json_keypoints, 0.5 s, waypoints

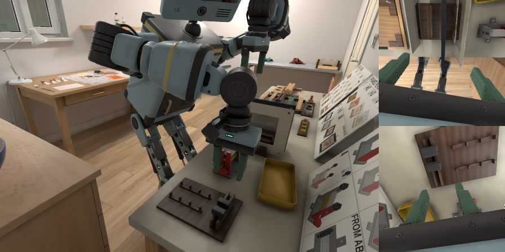R 593 -354 114, 0 0 -100, -97 -22 0, 48. L 432 0 288, 0 0 -100, 0 -100 0, 110. Base. Camera 806 -724 421, -62 66 -42, 72 69 3
{"right": {"points": [592.8, -354.8, 234.1, 625.7, -346.9, 114.1, 559.4, -362.0, 114.2]}, "left": {"points": [432.1, 0.6, 408.2, 432.4, -64.5, 288.3, 432.2, 65.5, 288.2]}, "base": [0.0, 0.0, 0.000]}

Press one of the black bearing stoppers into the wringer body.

{"right": {"points": [610.6, -384.8, 208.6, 643.7, -377.5, 88.5, 577.3, -392.5, 88.6]}, "left": {"points": [432.4, 0.5, 407.8, 432.6, -64.5, 287.9, 432.4, 65.5, 287.8]}, "base": [-0.1, 0.0, 0.000]}
